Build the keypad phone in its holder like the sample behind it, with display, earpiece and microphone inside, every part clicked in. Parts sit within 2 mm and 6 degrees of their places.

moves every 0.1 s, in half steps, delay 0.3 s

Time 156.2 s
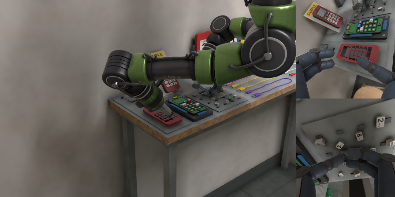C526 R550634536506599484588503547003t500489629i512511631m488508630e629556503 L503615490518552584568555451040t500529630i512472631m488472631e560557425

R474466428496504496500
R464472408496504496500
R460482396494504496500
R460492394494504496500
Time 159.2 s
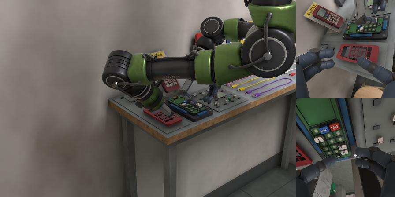C526 R539628509509598481589501545037t500472630i512526631m488526631e630557499 L503615490518552584568554451040t500529630i512472631m488472631e560557425

hold
hold
R502500500
hold
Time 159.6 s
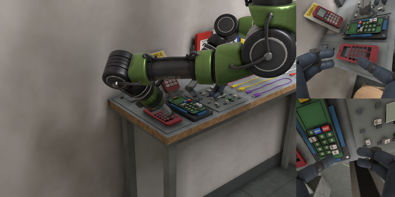C526 R544626512500600499589500545040t500471630i512528631m488528631e640557495 L503615490518552584568555451040t500529630i512472631m488472631e560557425

hold
hold
R504500498
hold
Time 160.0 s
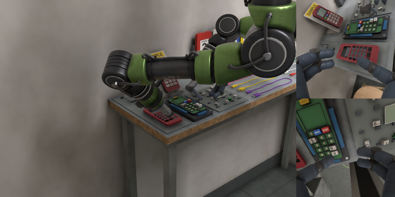C526 R543626512500600500589500545040t500471630i512528631m488528631e641557495 L503615490518552584568554451040t500529630i512472631m488472631e560557425

R504500498
hold
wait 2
R504510500502500500500
R506522502
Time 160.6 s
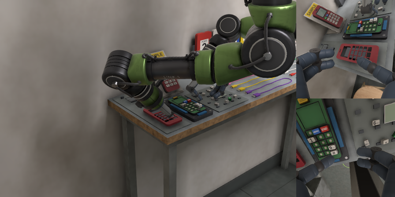C526 R544626512500600500589500545040t500471630i512528631m488528631e641557495 L503615490518552584568555451040t500529630i512472631m488472631e560557425

R506526502
R504524502500500500500
R502526500
R504530500
R506530500t500498502
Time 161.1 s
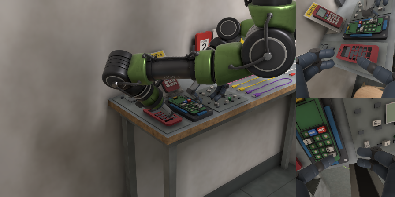C526 R544629512500600500589500545040t500471630i512528631m488528631e641557495 L503615490518552584568555451040t500529630i512472631m488472631e560557425

hold
Rt500495505
hold
Rt500493507
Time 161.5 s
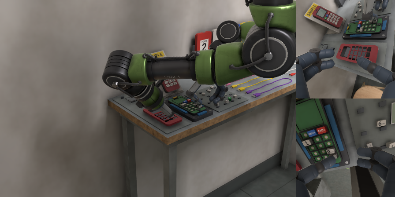C526 R544631512498600500589502545037t500474626i512528631m488528631e641557495 L503615490518551584568555451040t500529630i512472631m488472631e560557425

R510518502
R510502502t500492508
R508484502t500491507
R504476500t500492506
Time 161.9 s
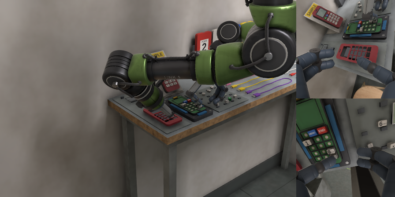C526 R544631512497600499589503545037t500474626i512528631m488528631e641557495 L503615490518552584568555451040t500529630i512472631m488472631e560557425

R498474498
R496478496t500501499
Rt500504496
Rt500504496
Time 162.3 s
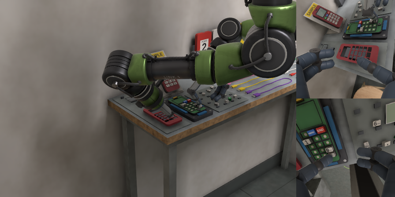C526 R544629512499600500589501545045t500466633i512528631m488528631e642557495 L503615490518552584568555451040t500529630i512472631m488472631e560557425

Rt500503498
hold
hold
hold
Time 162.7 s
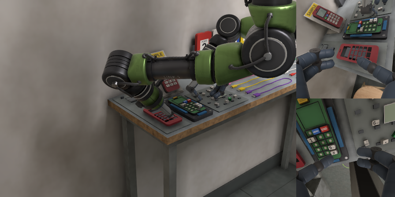C526 R544626512500600500589500545041t500470630i512528631m488528631e641557495 L503615490518552584568555451040t500529630i512472631m488472631e560557425

hold
R500498500
hold
hold
R502500498
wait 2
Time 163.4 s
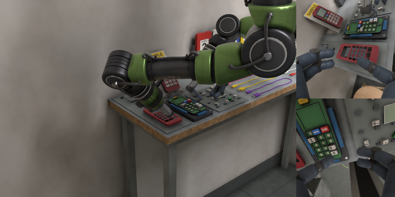C526 R544626512500600500589500545040t500471630i512528631m488528631e641557495 L503615490518552584568555451040t500529630i512472631m488472631e560557425

R506494522496484498500t500509500i500491500m500492500
R508490550492466496500t500513500i500488500m500488500
R510490580488446494500i500488500m500488500
R510496598486434492500t500508495i500494497m500494497
R510508606486426490500t500503500i500497500m500497500
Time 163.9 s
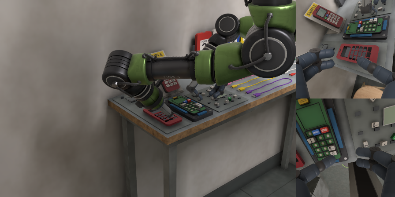C526 R544626514501600499587500549032t500476630i512524631m488524631e641557495 L503615490518552584568555451040t500529630i512472631m488472631e560557425

R512516604486426488500t500508496i500495498m500495498
R510520582488440488500t500514492i500489495m500489495
R508520554492456490500t500498502i500500501m500500501
R506514528496474494500
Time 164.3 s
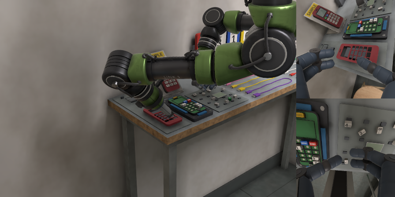C526 R546626530507599493562501579013t500485628i512515630m488515630e627556502 L503615490518552584568555451040t500529630i512472631m488472631e560557425

R504506510500488498500t500491505
hold
hold
hold
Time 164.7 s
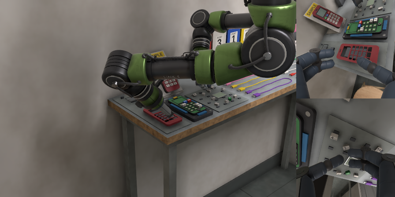C526 R547630540515598490540503592009t500487629i512513630m488513630e614552513 L503615490518552584568554451040t500529630i512472631m488472631e560557425

R502512500498500494500
R500522502498500490500
R500524502
R502520500498500494500
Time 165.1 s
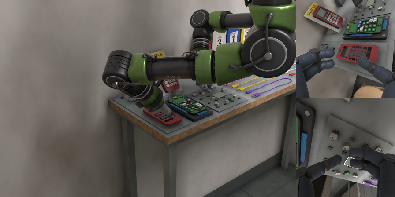C526 R547630540516598491539503592013t500484629i512514631m488514631e613552514 L503615490518552584568555451040t500529630i512472631m488472631e560557425

R502512498
R502506498t500504500i500496500m500496500
Rt500505500i500495500m500495500
Ri500495500m500495500
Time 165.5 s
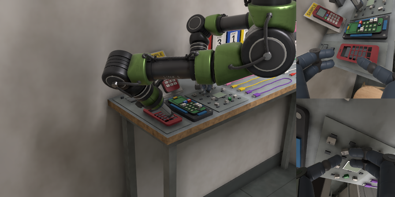C526 R547634540520597489539502592013t500484629i512514631m488514631e610550516 L503615490518552584568554451040t500529630i512472631m488472631e560557425

R502500500t500505500i500495500m500495500
Rt500500501i500499500m500495500
Rt500501500m500499500
Rt500501498i500498498
